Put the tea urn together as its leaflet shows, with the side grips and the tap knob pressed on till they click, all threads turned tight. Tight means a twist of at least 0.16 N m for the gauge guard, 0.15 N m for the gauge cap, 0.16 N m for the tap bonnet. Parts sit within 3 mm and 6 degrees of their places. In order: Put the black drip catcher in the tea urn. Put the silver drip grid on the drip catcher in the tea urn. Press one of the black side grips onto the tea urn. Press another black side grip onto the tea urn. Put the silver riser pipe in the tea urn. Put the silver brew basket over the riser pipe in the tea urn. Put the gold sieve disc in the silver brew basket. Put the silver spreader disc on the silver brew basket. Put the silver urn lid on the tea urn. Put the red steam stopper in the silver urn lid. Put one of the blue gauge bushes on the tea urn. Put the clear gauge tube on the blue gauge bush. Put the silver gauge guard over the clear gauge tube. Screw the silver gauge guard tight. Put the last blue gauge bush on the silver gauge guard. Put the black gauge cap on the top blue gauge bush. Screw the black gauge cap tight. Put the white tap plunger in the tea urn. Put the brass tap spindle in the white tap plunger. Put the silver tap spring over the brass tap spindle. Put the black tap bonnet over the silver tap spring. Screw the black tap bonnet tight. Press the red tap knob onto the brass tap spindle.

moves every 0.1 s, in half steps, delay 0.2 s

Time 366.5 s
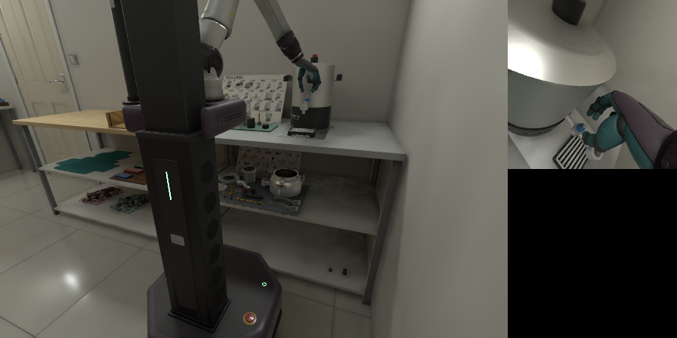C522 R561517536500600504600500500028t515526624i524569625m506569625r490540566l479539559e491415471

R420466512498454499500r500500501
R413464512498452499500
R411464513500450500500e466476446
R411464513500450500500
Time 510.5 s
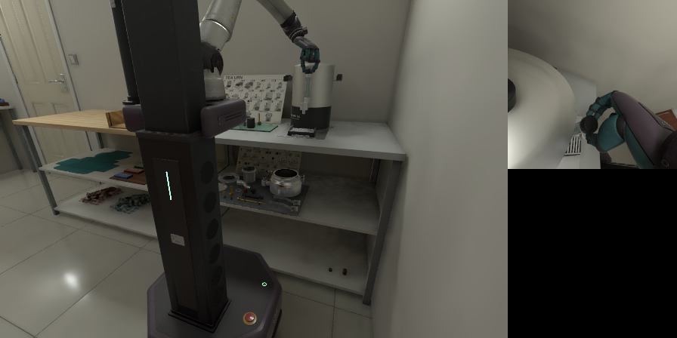C522 R561496537500600500570500429023t507528623i525566625m506567625r490541562l479540556e491421483

R498496495499556502500t518531488i496484495m500485494r500501497l500501498
R497496497499558502500t520528490i496486495m499486494l500501498
R497498497500548500500t521526491m499487494
Rt521523492i497486495m499491496r499501498l500501499
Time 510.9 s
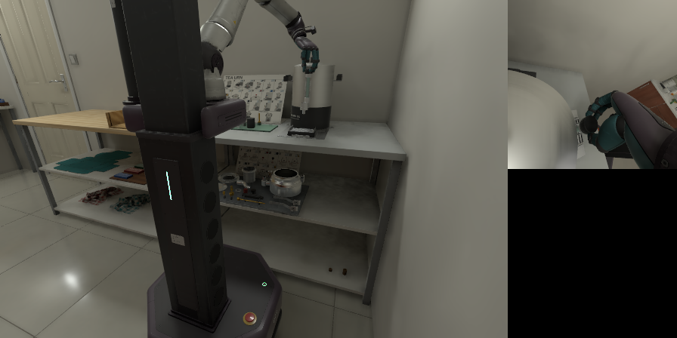C522 R561496536500600500545500410022t504529623i526565625m506567625r490541558l479540553e495427489

R504498499500516500500t520522493i497486496m500493497l500501499
Ri496485496m500494498r500501499
Ri496484495m500493498r500501499
hold
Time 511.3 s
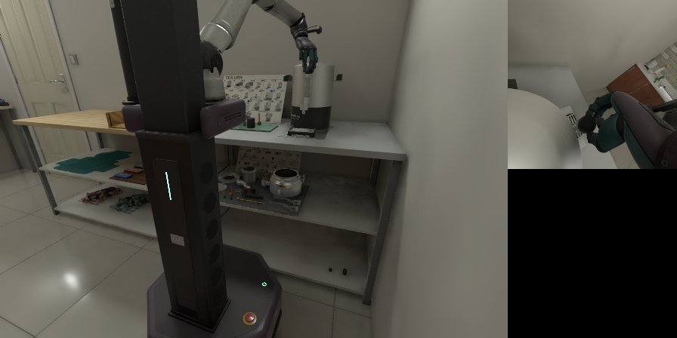C522 R560496536500600500526500403021t507529623i525567626m506564624r490542556l478541551e498431493

Rt519521493
hold
Rt513515496i497488496m500496498
Rt505505499i499496499m500499499
Rt500499500i500501500m500501500
Rt501497500i500503500m500503500
Rt502495500i500505500m500504500
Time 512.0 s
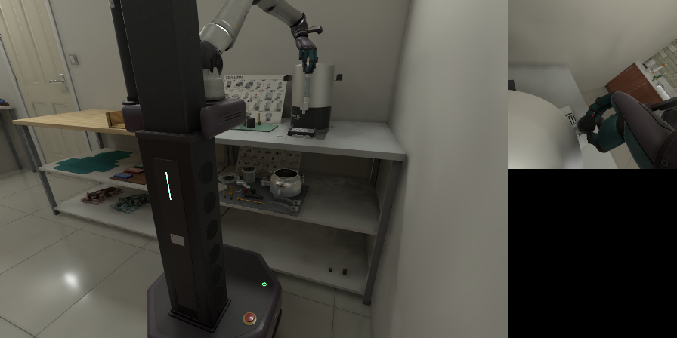C522 R560496536500600500524500403022t506529623i524567626m506564624r490543556l478542551e498432493

Rt507491501i500508500m500509501r500499504l500498504
Rt509491502i500505500m500510501l500499503
Rt506496501i499501499m500505500r500498506l501498506
R499496497r500499503l501499504
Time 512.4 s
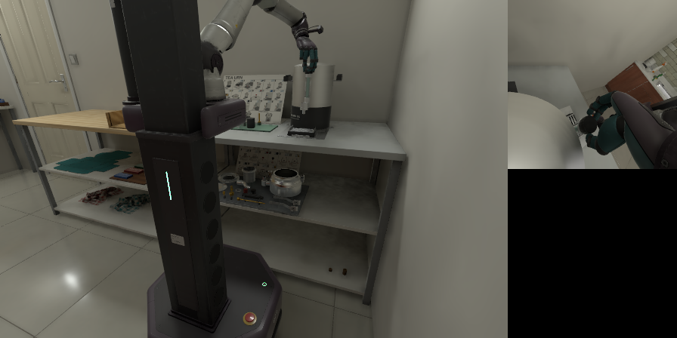C522 R561495536500600500524500403034t508523623i524573626m506570625r490542557l478541552e498432493

R499484497t501502500i500499500m500499500r500500502l500500503
R499472497r500500502l500500502
R499464497
R499466497r500500502
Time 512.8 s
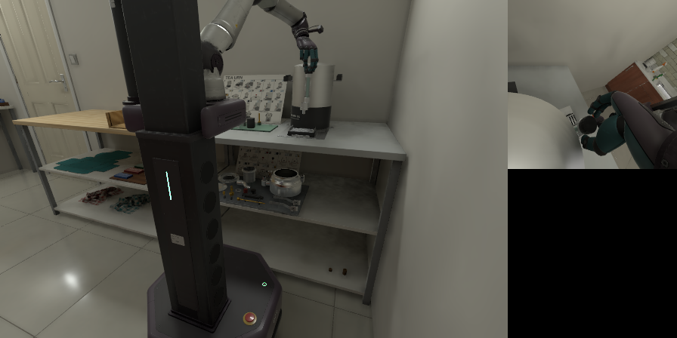C522 R561495536500600500524500403041t514519624i524574625m506575625r490541562l478539557e498432493

R498474499r500500502l501500501
hold
hold
Rr500500501
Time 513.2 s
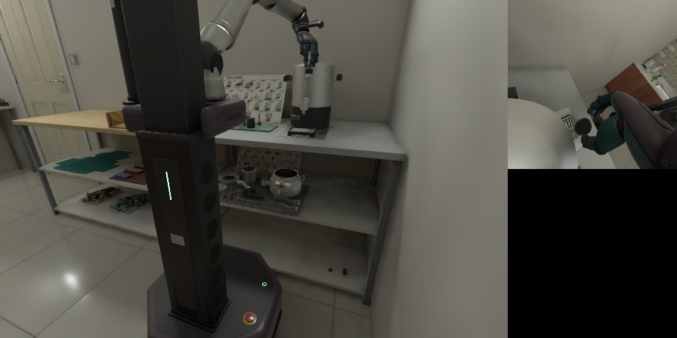C522 R561490536500600500524500403040t514519624i524574625m506575625r490541565l479539559e498431493

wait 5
R501500498
hold
hold
R486496504500492500500t501504500i500496500m500495500
R471490511500486500500
R446484521500474500500t501505500m500499500
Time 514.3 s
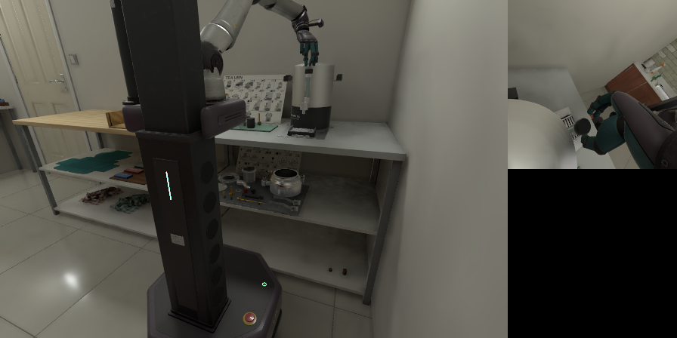C522 R561489536500600500524500403040t515520624i524574625m506575625r490541566l479539560e498431493

R426478529500466500500t501515497i499493498m500495498r500500498l500500498
R410474534500458500500t500504499i499497499m500497499r500499500l500500499e448458473
R402472538500454500500t499496501i500502501m500500501r500500501l500500501
R402474538500452500500i500504501r500500501l500500501
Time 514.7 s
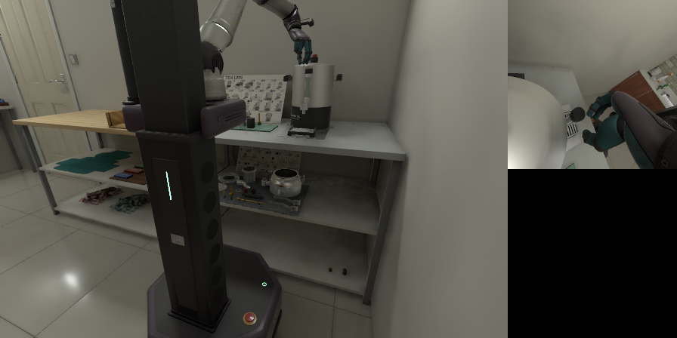C522 R552487540500600500538500408022t516531623i524567624m506569624r490540565l479539559e493427491

R404482539500450500500
R408494538500450500500
R412506535500452500500
R417520532502452501500
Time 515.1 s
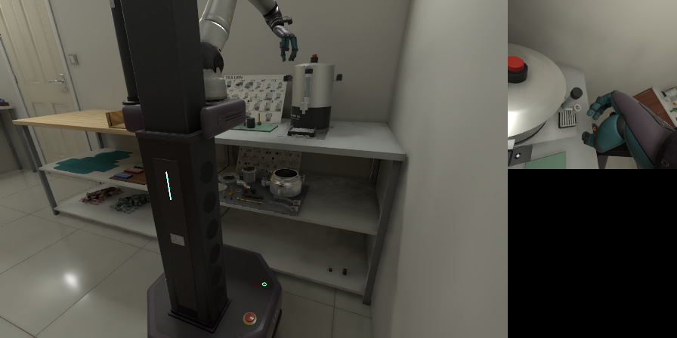C522 R536483547500600500562500421031t515524625i523570625m506570626r490540566l479539559e484421487

R422532530502452501500
R429546528500452500500
R431558527500452500500
R438570525500452500500
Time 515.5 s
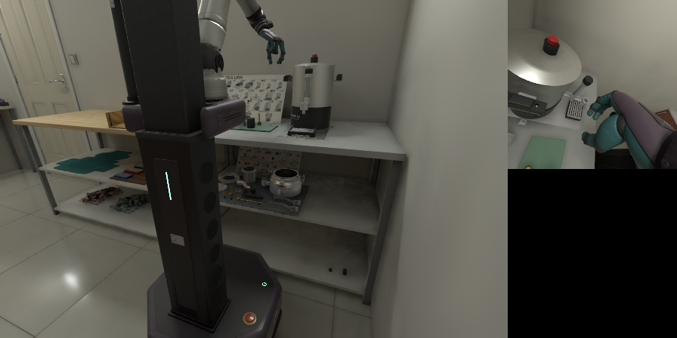C522 R523487553500600500581500441031t515524625i523570625m506570626r490540566l479539559e478417483

R439578523500450500500
R444586521500450500500e496500501
R444592521502450501500
R447594519502452501500
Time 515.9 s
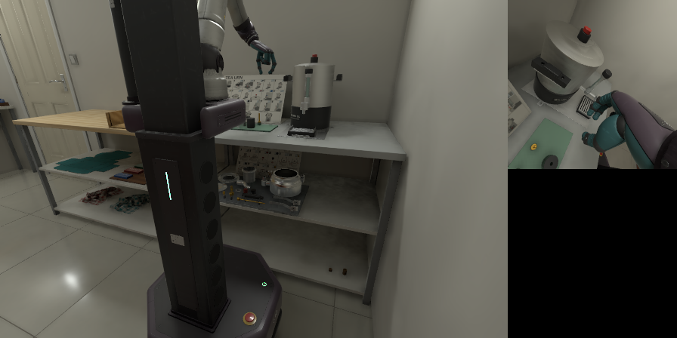C522 R513498557500600500594500466031t515524625i523570625m506570626r490540566l479539559e474416482

R447596519502452501500
R447596519500452500500
R446596521500452500500
R446596521500452500500
